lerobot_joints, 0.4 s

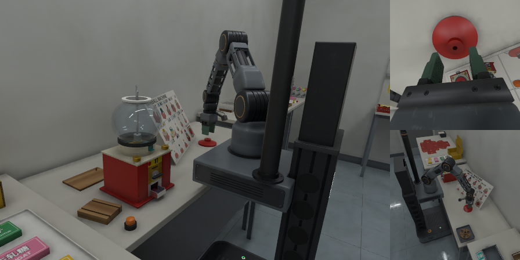R joints 42 40 105 0 35 -41, 395 -301 72, 0 1 -100, 2 100 1, 50. Torso joints 475. Base. Camera -221 855 464, 50 -82 -29, -85 -53 5
{"j1.pos": 42.0, "j2.pos": 40.2, "j3.pos": 104.9, "j4.pos": 0.3, "j5.pos": 35.4, "j6.pos": -41.1, "grip.pos": 53, "t1.pos": 475.2, "forward.pos": 0.0, "left.pos": 0.0, "turn_left.pos": 0.0}

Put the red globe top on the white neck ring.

{"j1.pos": 41.8, "j2.pos": 41.9, "j3.pos": 104.6, "j4.pos": 0.2, "j5.pos": 33.8, "j6.pos": -40.8, "grip.pos": 53, "t1.pos": 475.1, "forward.pos": 0.1, "left.pos": 0.0, "turn_left.pos": 0.0}
